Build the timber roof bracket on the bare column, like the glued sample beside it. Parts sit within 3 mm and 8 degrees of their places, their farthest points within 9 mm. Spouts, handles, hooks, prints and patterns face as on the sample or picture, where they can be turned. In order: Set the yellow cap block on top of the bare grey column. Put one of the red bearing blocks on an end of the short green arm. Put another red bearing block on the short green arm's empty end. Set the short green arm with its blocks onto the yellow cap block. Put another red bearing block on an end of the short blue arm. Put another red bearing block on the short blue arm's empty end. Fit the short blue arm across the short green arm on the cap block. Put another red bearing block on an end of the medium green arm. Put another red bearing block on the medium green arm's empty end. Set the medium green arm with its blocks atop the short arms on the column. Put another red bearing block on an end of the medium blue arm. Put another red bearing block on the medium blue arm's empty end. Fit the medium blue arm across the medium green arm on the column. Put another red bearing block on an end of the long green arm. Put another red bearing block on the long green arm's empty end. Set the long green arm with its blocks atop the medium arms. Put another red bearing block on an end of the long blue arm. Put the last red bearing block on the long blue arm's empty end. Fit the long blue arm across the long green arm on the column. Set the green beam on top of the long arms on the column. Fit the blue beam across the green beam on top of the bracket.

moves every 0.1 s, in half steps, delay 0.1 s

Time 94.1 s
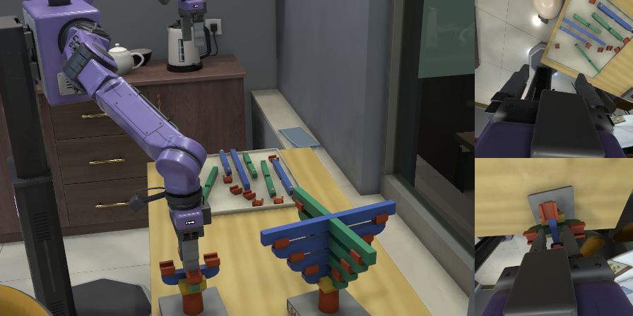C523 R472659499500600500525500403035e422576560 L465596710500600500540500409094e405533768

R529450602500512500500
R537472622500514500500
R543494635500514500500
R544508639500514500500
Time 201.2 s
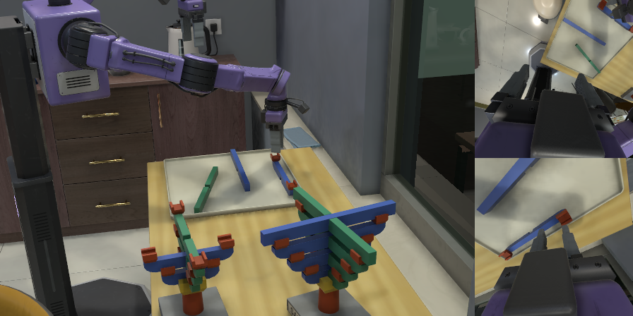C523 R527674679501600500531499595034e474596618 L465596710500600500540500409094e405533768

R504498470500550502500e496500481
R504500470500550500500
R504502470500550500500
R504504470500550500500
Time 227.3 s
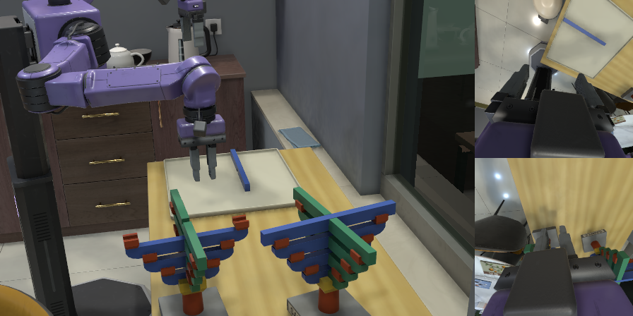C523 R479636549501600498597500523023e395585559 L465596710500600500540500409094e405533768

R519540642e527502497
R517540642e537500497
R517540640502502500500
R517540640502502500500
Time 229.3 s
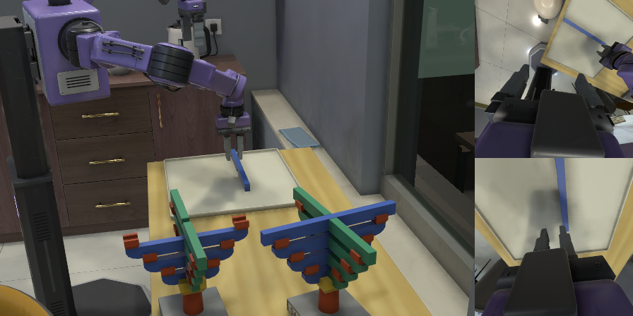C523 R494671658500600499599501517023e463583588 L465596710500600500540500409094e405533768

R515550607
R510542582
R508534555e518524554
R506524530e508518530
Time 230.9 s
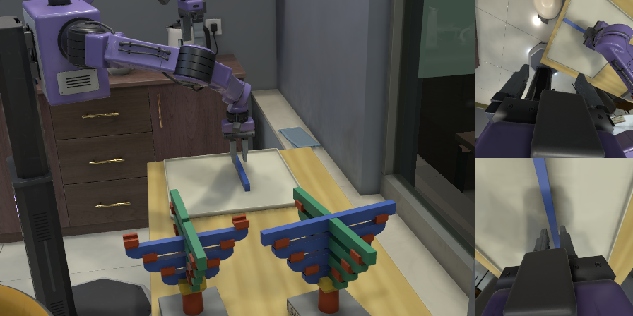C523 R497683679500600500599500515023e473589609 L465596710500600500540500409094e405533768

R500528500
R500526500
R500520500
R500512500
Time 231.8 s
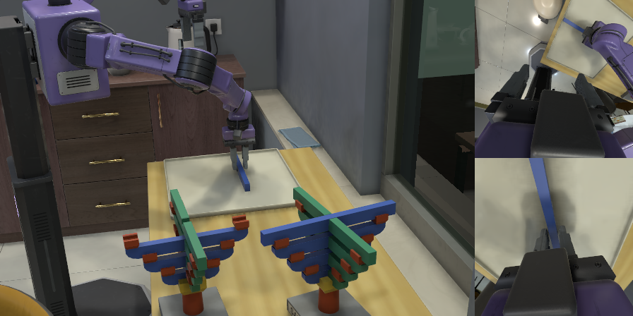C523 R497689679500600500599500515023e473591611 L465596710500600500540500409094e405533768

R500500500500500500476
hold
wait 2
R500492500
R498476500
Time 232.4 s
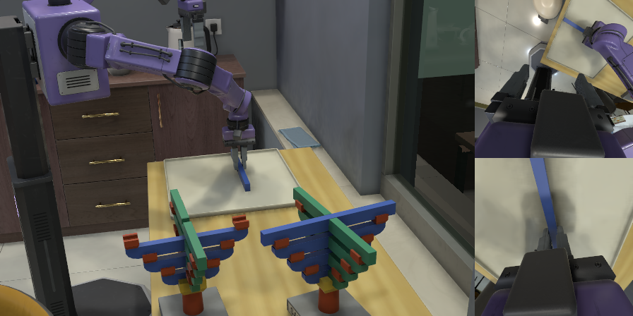C523 R497689679500600500599500515014e473591611 L465596710500600500540500409094e405533768

R498454487500502500500
R496432471500506500500e489470453
R490418445500512500500e478464428
R487412420500518500500
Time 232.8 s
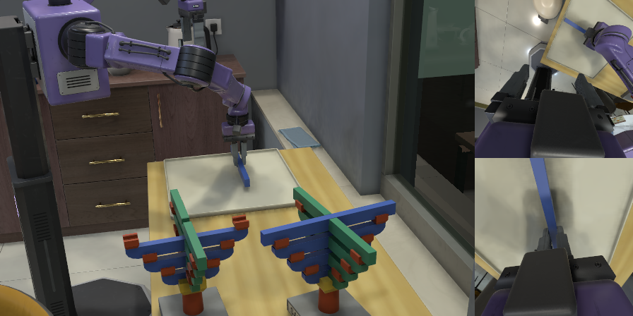C523 R497683678500600500599499514014e473588608 L465596710500600500540500409094e405533768

R485412401500524500500
R483418389500526502500
R483424382500528502500
R481430378498528502500
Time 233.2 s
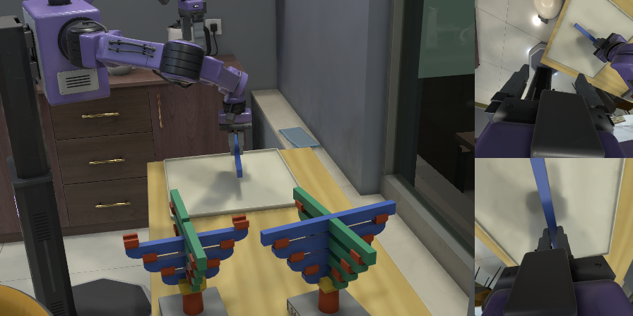C523 R495669664501600501600499503014e466582592 L465596710500600500540500409094e405533768

R480434374498530502500
R480436374498530502500
R481440372500532502500
R481442370500530502500
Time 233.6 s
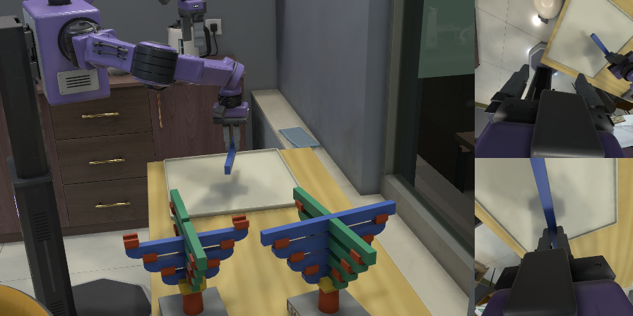C523 R493658644501600500599499487014e451579575 L465596710500600500540500409094e405533768

R481444368500530500500
R481446368498532500500
R479448367498532500500
R480450365498532502500e392518468
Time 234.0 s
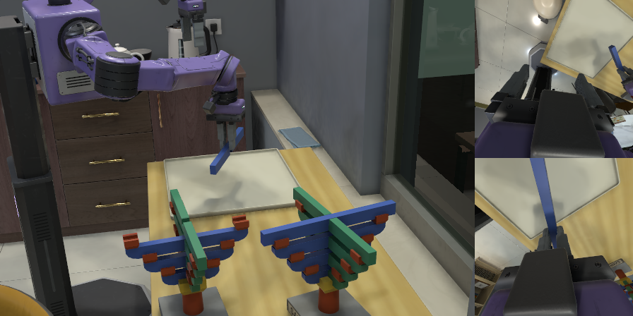C523 R490649624501600501596499471014e432582563 L465596710500600500540500409094e405533768

R480452365500532502500e395510475
R480452364500532502500e403506483
R480454364498532502500e411508488
R481454362498532502500
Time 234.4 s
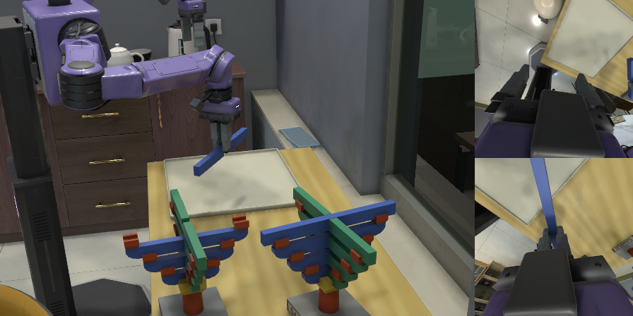C523 R487642603501600501589500454014e415585559 L465596710500600500540500409094e405533768

R481456362498532502500
R481458362500532500500
R481460362500532500500
R481462362500532500500
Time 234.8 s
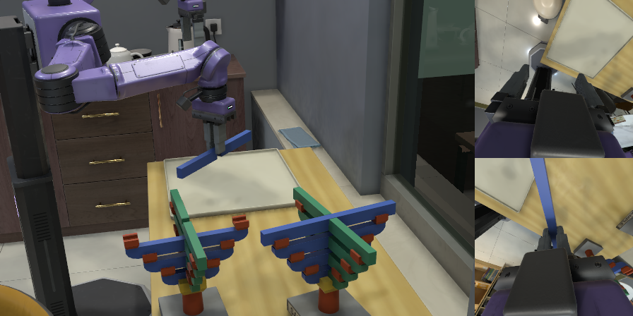C523 R484635581500600500580500440014e403586558 L465596710500600500540500409094e405533768

R481462362498532500500
R481464362498532500500
R481466362498532500500e492498500
R481468362498532500500e498496500
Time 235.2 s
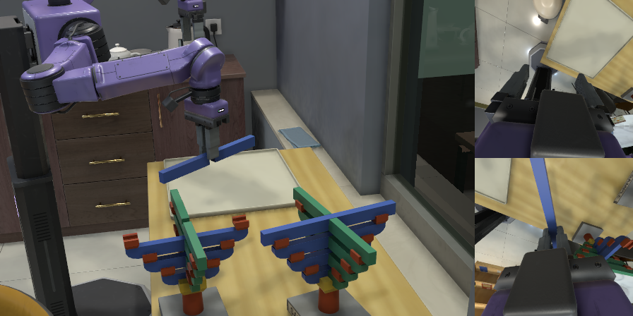C523 R481629559501600500568500427014e397585558 L465596710500600500540500409094e405533768

R479470361498532500500e506498499
R479472361498534500500e517492497
R481478362500534500500e527494497
R481482360498534500500e540494496
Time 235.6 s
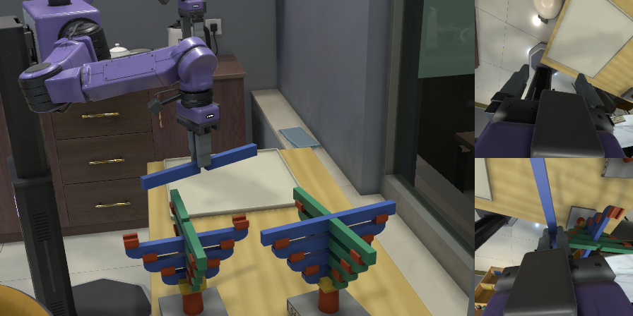C523 R478624537501600500554500416014e397584558 L465596710500600500540500409094e405533768

R481488360498532500500
R481496358498532500500
R483508370498530500500
R485522391498526500500
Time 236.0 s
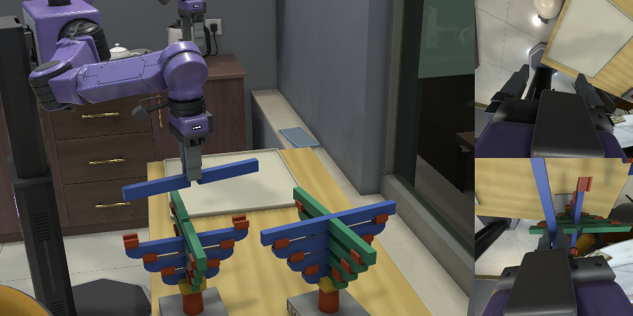C523 R474622515500600501538501407014e404583558 L465596710500600500540500409094e405533768

R489530422496520501500
R493532454
R496524477
R500514492498502500500
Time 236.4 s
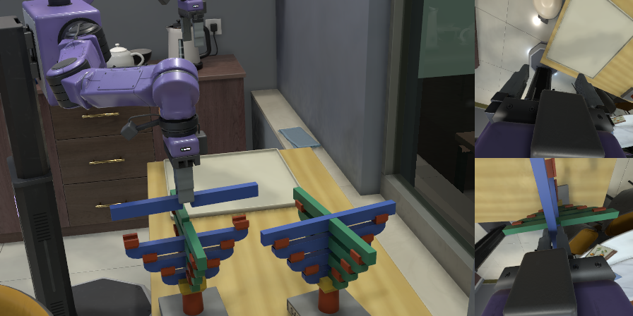C523 R472626500500600500526500403014e412583558 L465596710500600500540500409094e405533768

hold
hold
hold
R498508500
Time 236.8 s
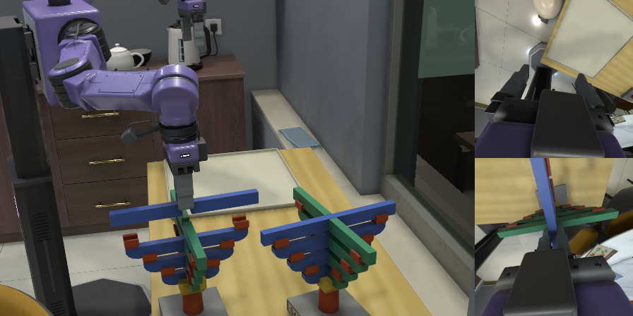C523 R472628499500600499525499403014e413583558 L465596710500600500540500409094e405533768

R498516500
R496522499
R498522500
R498522500
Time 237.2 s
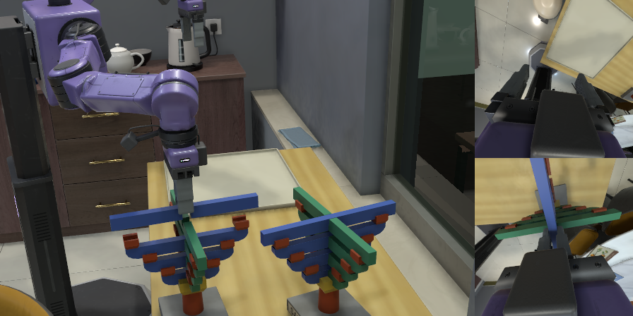C523 R472630499500600499525499403014e413583558 L465596710500600500540500409094e405533768

R500524500
R500526500
R500530500
R500532498
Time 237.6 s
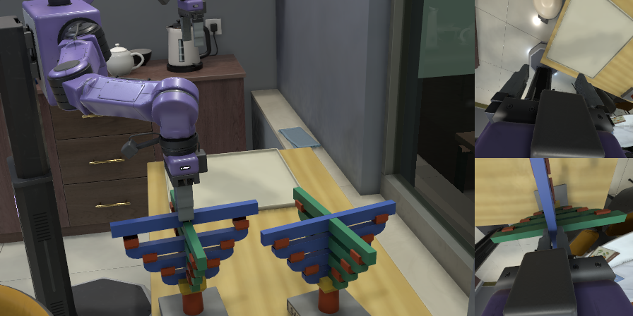C523 R472634499500600499525499403014e412584558 L465596710500600500540500409094e405533768

R500530498
R500512498
R500500498
R501496496
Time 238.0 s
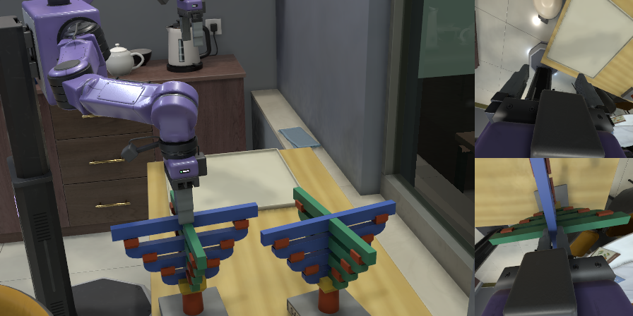C523 R472635499501600499525499403014e413585558 L464596711500600500540500409094e405533768

hold
hold
hold
hold
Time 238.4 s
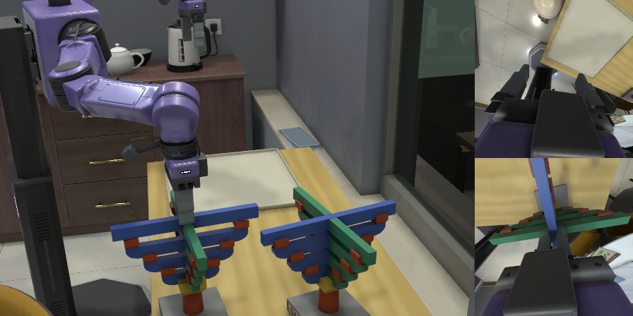C523 R472635499500600500525500403014e412584558 L465596710500600500540500409094e405533768

hold
hold
R500498500500500500510
R500498502500500500507
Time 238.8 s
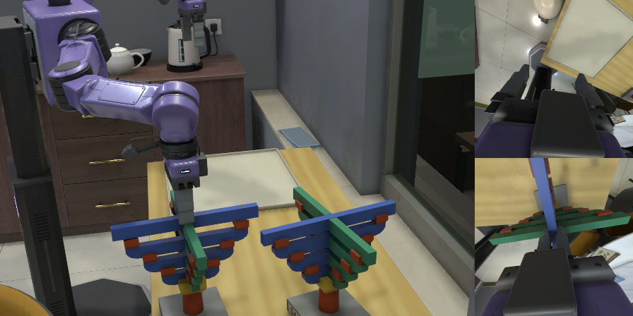C523 R472635499500600499525499403014e412584558 L465596710500600500540500409094e405533768

hold
hold
R500498500
R502490500
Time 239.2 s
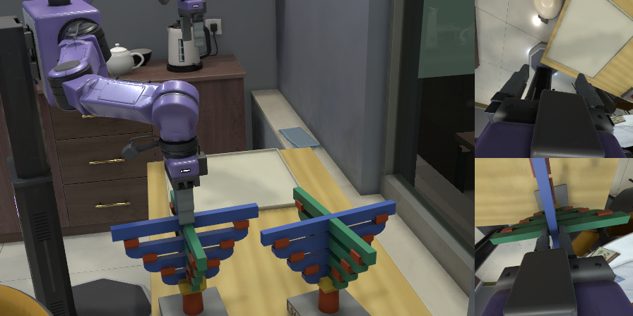C523 R472635499500600499525499403021e412584558 L465596710500600500540500409094e405533768

R502480500
R502480500
hold
hold
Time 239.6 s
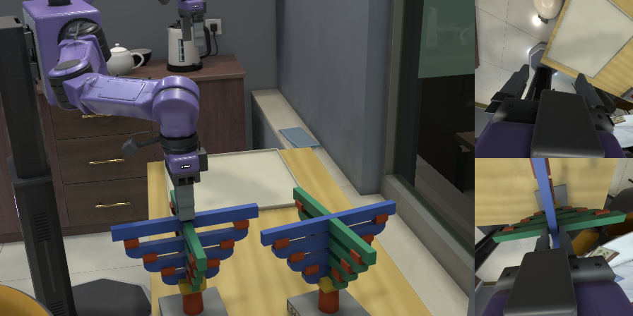C523 R472632499500600499525499403021e413584558 L465596710500600500540500409094e405533768

hold
hold
R500500500500500500506
hold
hold
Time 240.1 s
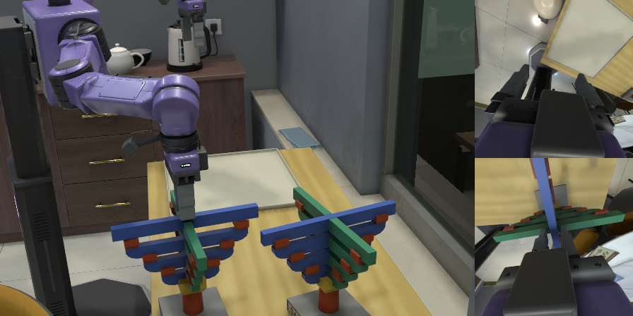C523 R472632499500600499525499403027e413583558 L465596710500600500540500409094e405533768

hold
R510498502
R525498507
R535500509
R535506509
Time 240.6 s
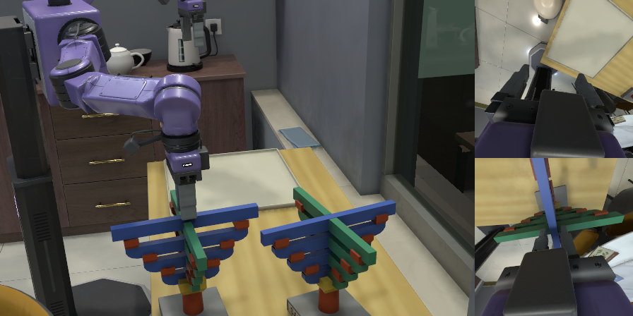C523 R473632499500600500525499403027e414583559 L465596710500600500540500409094e405533768

R527514507
R515520505
R506522501
R500518500
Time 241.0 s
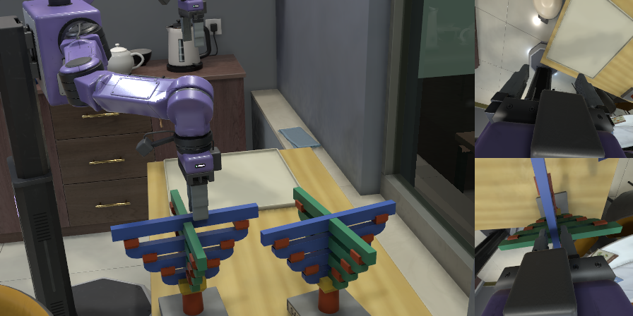C523 R478634500500600499525500403027e418583559 L465596710500600500540500409094e405533768

R500512500
hold
hold
hold
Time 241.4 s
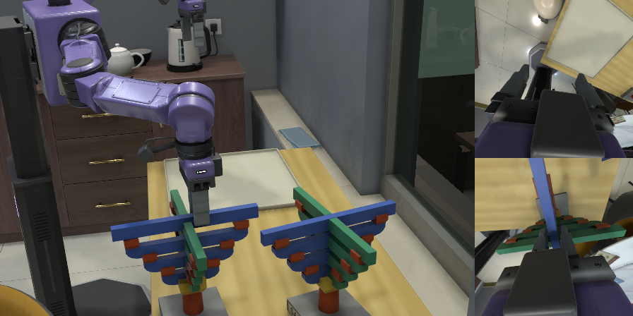C523 R479636500500600499525499403027e418583559 L465596710500600500540500409094e405533768

hold
hold
hold
R498500502
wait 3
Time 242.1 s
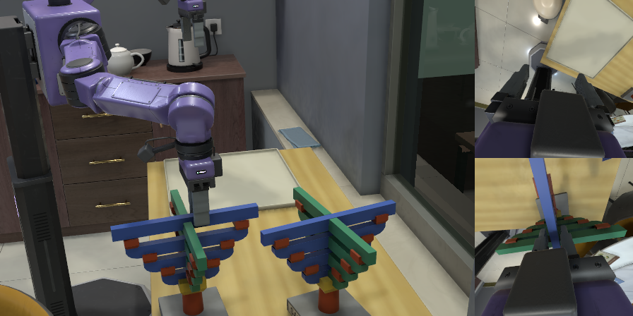C523 R478636500500600499525499403027e418583559 L465596710500600500540500409094e405533768

hold
R500498500500500500472
hold
hold
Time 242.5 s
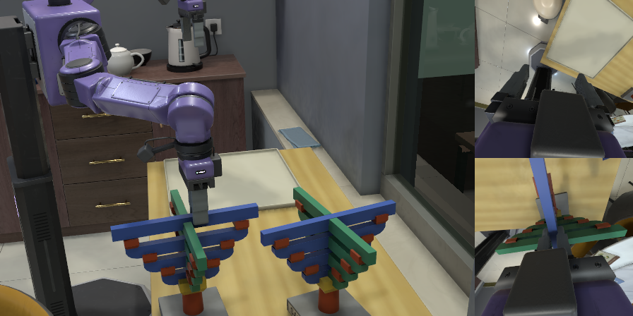C523 R478636500500600499525499403014e418583559 L465596710500600500540500409094e405533768

hold
R500498502
R499498504
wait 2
R500502502
